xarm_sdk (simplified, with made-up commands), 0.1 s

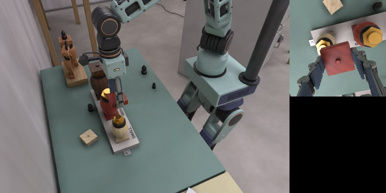R 501 87 1108, -1 1 -100, 2 -100 -1, 58. Base. Camera 633 652 1673, -28 -65 -70, -92 40 0
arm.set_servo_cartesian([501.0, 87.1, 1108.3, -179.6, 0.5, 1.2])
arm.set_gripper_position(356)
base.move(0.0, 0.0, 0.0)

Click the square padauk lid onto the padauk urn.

arm.set_servo_cartesian([508.9, 34.7, 1121.3, -179.7, 0.6, 0.8])
arm.set_gripper_position(289)
